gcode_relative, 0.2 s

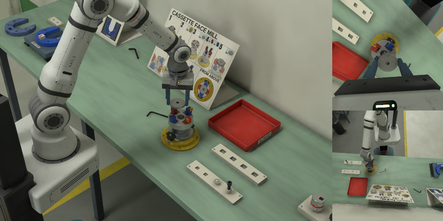R 478 -204 175, 1 -1 -100, -55 83 -1, 57. Camera -615 -1026 1255, 60 48 -64, 63 -78 1

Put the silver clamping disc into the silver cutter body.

G91 G1 X-1.5 Y-11.8 Z-7.8 A0.0 B0.0 C0.0 S47.4
